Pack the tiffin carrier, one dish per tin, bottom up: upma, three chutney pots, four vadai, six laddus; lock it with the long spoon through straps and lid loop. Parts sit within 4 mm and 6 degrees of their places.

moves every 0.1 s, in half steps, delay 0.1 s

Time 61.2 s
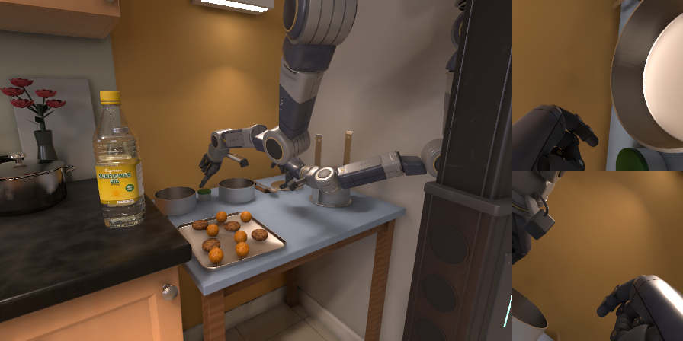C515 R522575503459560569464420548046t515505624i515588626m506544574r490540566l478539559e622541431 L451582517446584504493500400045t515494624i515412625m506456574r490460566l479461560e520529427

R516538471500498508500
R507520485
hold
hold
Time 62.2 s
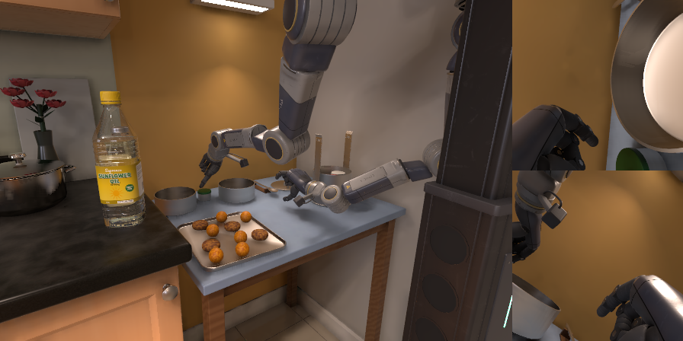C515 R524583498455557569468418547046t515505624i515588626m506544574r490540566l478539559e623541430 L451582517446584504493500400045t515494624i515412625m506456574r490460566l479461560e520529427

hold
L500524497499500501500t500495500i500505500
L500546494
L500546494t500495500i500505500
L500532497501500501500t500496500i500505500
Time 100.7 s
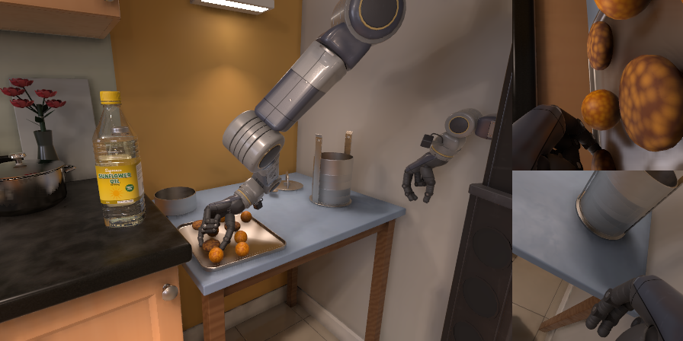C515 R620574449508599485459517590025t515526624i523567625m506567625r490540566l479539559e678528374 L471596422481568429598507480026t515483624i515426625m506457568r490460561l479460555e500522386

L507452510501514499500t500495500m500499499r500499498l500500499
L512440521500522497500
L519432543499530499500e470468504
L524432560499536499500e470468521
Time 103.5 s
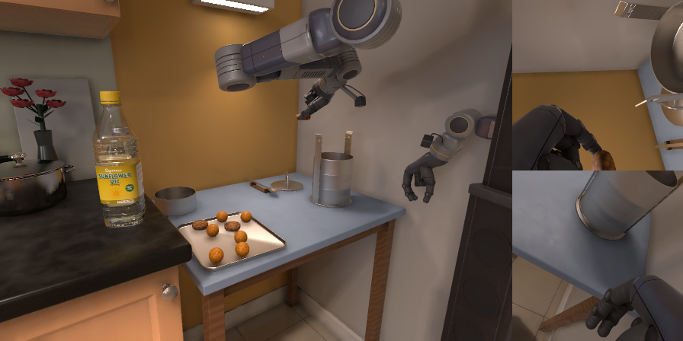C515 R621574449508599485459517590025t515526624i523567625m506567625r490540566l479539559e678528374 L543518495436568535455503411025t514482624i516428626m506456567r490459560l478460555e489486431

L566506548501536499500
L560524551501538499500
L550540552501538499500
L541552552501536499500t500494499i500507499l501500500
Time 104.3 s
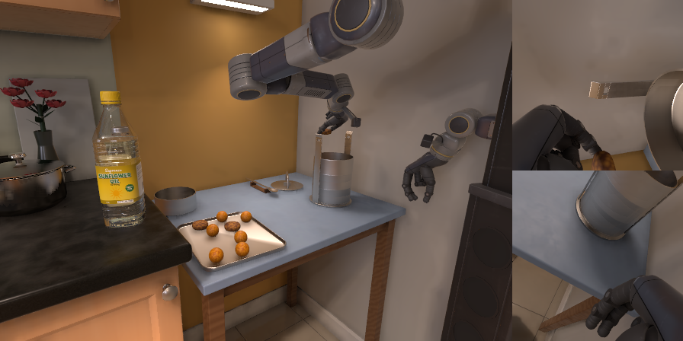C515 R620574449508599485459517590025t515526624i523567625m506567625r490540566l479539559e678528374 L566536518459568560420505440025t514482624i515428626m506456567r490459560l479460554e496491438

L510580510501502499500
L503556500
L499530496t500494499i501505499
Lt500495499m500500501
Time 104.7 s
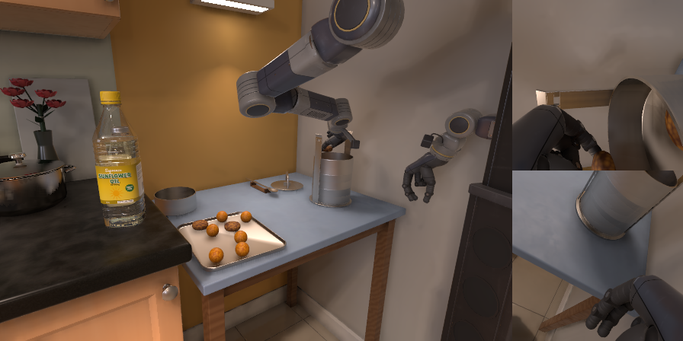C515 R621574449508599485459517589025t515526624i523567625m506567625r490540566l479539559e678528374 L569551521460568561420506441024t514482624i515428626m506456566r490459559l479460554e501501437

Lr500500501l500500501
L500498500
L500502500
L503522500
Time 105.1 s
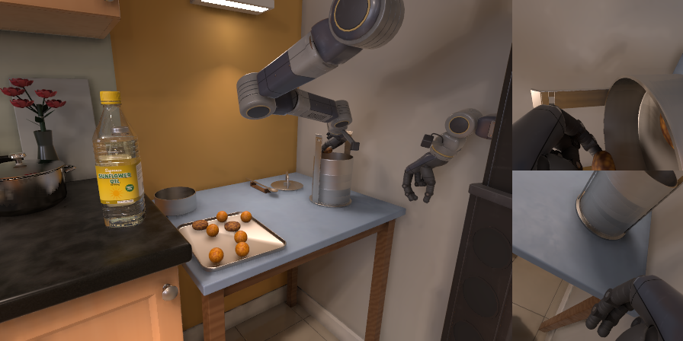C515 R621574449508599485459517589025t515526624i523567625m506567625r490540566l479539559e678528374 L569552521460568561420507441025t514482624i515429625m506456567r490459560l479460555e501502436

L503542500501502499500
L503552500
L500552497e513526490
L501540496e511518495
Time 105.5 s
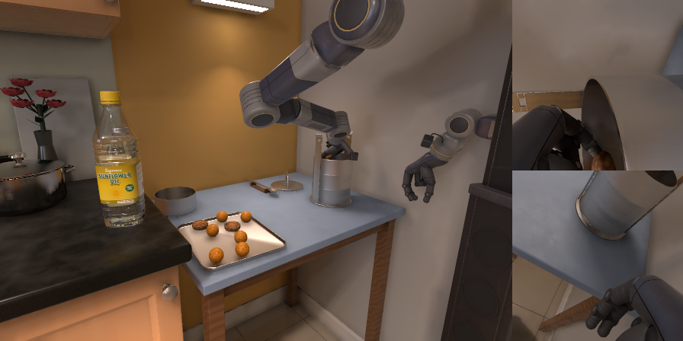C515 R621574449508599485459517590025t515526624i523567625m506567625r490540566l479539559e678528374 L569561521461568562419507441025t514482624i515429625m506456567r490459560l479460555e503507434

L501524499500500500500e509514495
L501510499
hold
hold
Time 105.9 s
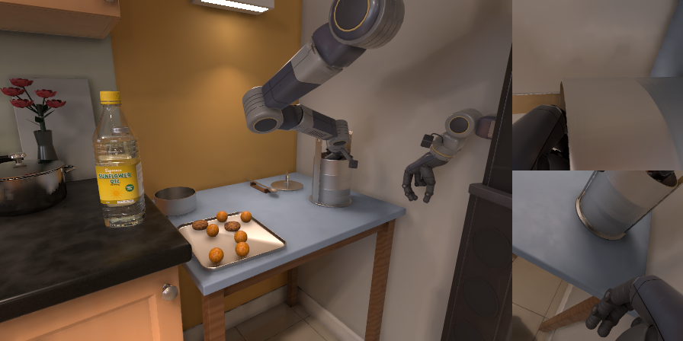C515 R621574449508599485459517590025t515526624i523567625m506567625r490540566l479539559e678528374 L569566521461568562419507441025t514482624i515429625m506456567r490459560l479460555e505510433

hold
hold
L500498497
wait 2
L499498499t500497500i500502500
Lt500499500i500501500
Lt500502500i500498500
L501494499t500503500i500497500
L501474499t500504500i500496500
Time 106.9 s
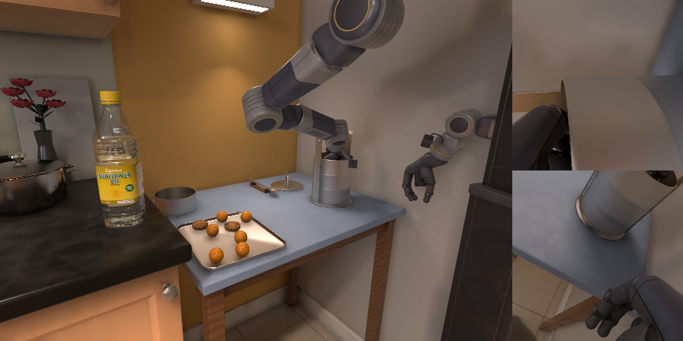C515 R621574449508599485459517590025t515526624i523567625m506567625r490540566l479539559e678528374 L569566521461568562419507441027t514483624i515427626m506456567r490459560l479460555e505510433

L501452499t500508500i500491500m500500502r500500502l500500501
L499438499499498499500t501507500i500490500m500501504l500500502
L496430499499494499500i500492500m500501505r500500503e484458521
L490416498496488499500m500500504l500500502e487452524
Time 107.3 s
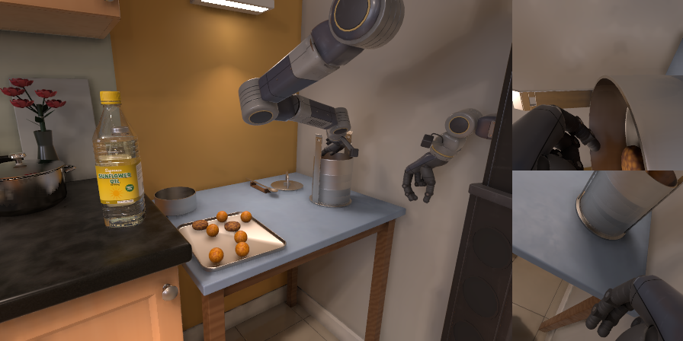C515 R621574449508599485459517590025t515526624i523567625m506567625r490540566l479539559e678528374 L568555521461569561420508440038t514490624i515417626m506456570r490459562l478460556e502505435

L483404497494480497500m500500503r500500502e488448525
L475398497494476497500r500500502l500500502
L470396495494474497500
L465400489494474497500r500500502
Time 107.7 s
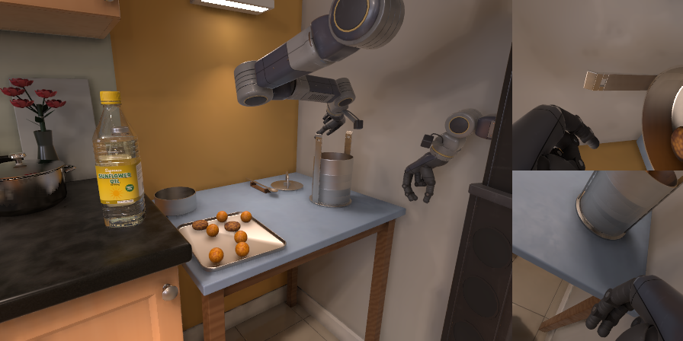C515 R621574449508599485459517589025t515526624i523567625m506567625r490540566l479539559e678528374 L564534521454572552430507429041t515492624i515415626m506457574r490459564l478460558e499494440

L458410479493476498500r500501501l501501501e484450507
L447430459493476498500e473458490
L437452441494476497500e468478470
L435476427494476497500e463496455
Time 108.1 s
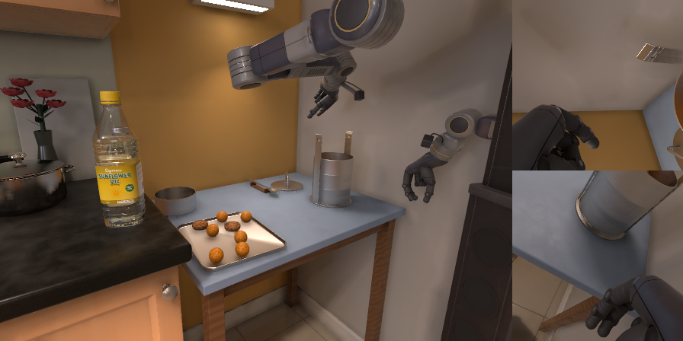C515 R621574449507599485459517589025t515526624i523567625m506567625r490540566l479539559e678528374 L553517514447575539444504417041t515492624i515415626m506457574r490460566l479461559e496485440

L434496420493476496500e464506446
L436514417493476496500e466516439
L442526417494476497500e466520433
L444536418496476496500e474524427
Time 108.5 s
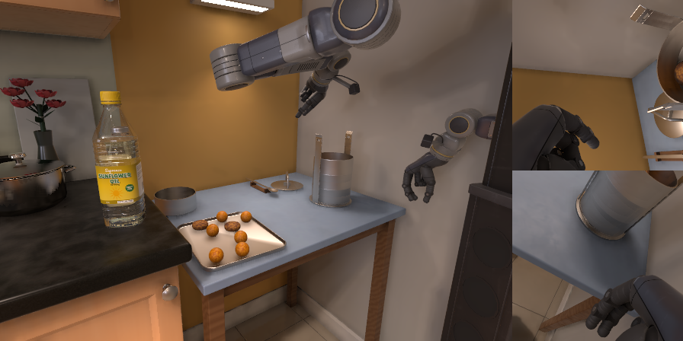C515 R620574449508599485459517589025t515526624i523567625m506567625r490540566l479539559e678528374 L539517496444579526460502408041t515492624i515415626m506457574r490460566l479461559e487486428

L442540420496476496500e476526418
L441544424494476494500e480526411
L441548427494476494500e483518405
L440552432496478496500
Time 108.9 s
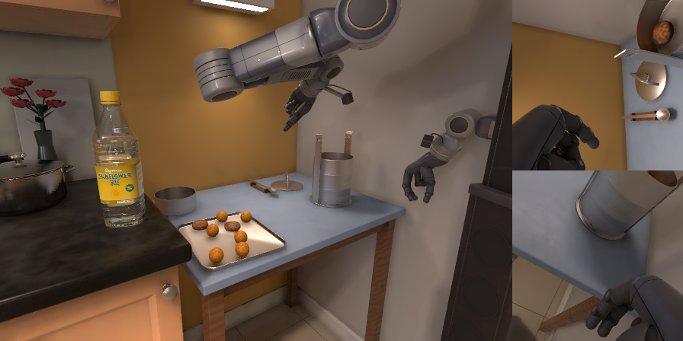C515 R620574449508599485459517589025t515526624i523567625m506567625r490540566l479539559e678528374 L525526479444581513477500403041t515492624i515415626m506457574r490460566l479461559e482491410

L437556438496478496500
L437564444496478496500
L439568448496478496500
L440572455497480494500
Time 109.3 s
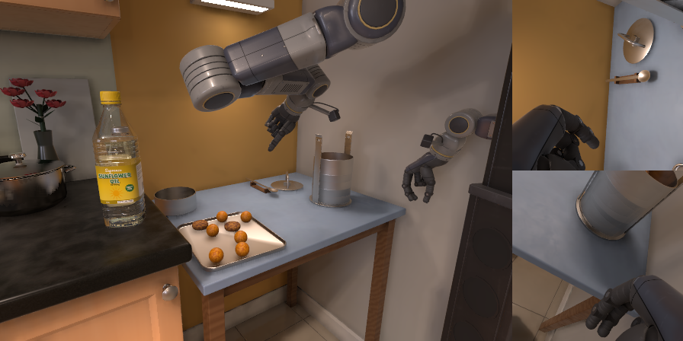C515 R620574449508599485459517589025t515526624i523567625m506567625r490540566l479539559e678528374 L511540465445584501494498400041t515492624i515415626m506457574r490460566l479461559e481494387

L438576462497480494500e514500434
L440580466499480496500
L441580471499480496500
L443582472499480496500e510504479
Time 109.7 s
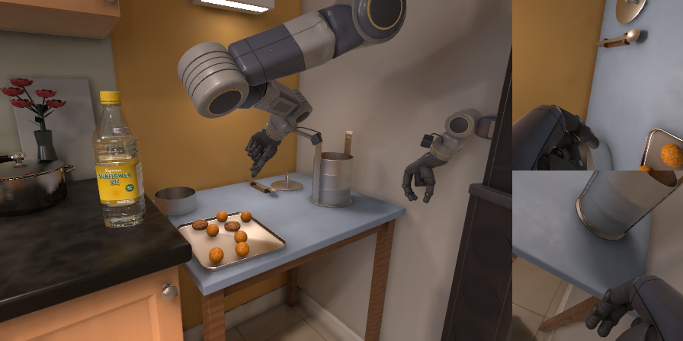C515 R620574449508599485459517590025t515526624i523567625m506567625r490540566l479539559e678528374 L498558457449586492509496400041t515492624i515415626m506457574r490460566l479461559e484495371

L445586472499482496500e502496493
L451586475501490499500e507508487
L459584478503498500500e514520483
L473568484e509514495
